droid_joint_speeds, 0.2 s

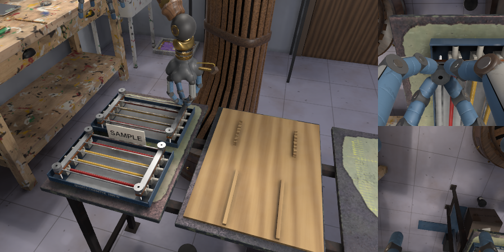R joints 84 65 -101 133 64 -100 -41, 462 -353 236, 0 0 -100, 0 100 0, 195, tips 0 -110 179, 109 0 179, 0 109 179, -109 0 179. L joints -32 94 141 119 -63 -45 161, 481 304 76, 0 0 -100, 20 98 0, 20, tips 0 19 178, 20 0 178, 0 -20 178, -19 0 178. Torso joints 489. Camera 1049 1027 730, -48 -59 -65, -77 63 -1

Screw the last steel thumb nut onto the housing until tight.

[0.00, 0.00, 0.00, 0.00, 0.00, 0.00, 0.00, 0.00, 0.000, 0.000, 0.000, 0.000, 0.000, 0.000, 0.000, 0.000, 0.000, 0.000, 0.000, 0.000, 0.01, -0.03, 0.01, -0.03, 0.01, 0.01, 0.01, 0.97, 0.000, 0.000, 0.000, 0.000, 0.000, 0.000, 0.000, 0.000, 0.000, 0.000, 0.000, 0.000, 0.000]
